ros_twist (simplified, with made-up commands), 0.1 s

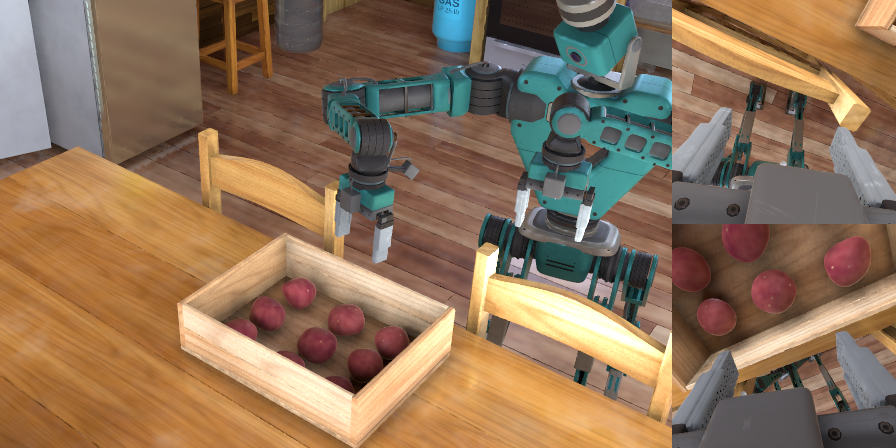R 501 -304 969, 5 -3 -100, -45 -89 0, 94. L 403 7 1039, 0 0 -100, 0 -100 0, 94. Camera 1755 187 1860, -77 -33 -54, -41 91 3

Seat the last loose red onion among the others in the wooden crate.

right_twist: {linear: {x: -0.005, y: 0.004, z: 0.004}, angular: {x: 0.00, y: 0.00, z: 0.00}}
right_gripper: {position: 0.094}
left_twist: {linear: {x: 0.000, y: 0.000, z: 0.000}, angular: {x: 0.00, y: 0.00, z: 0.00}}
left_gripper: {position: 0.094}
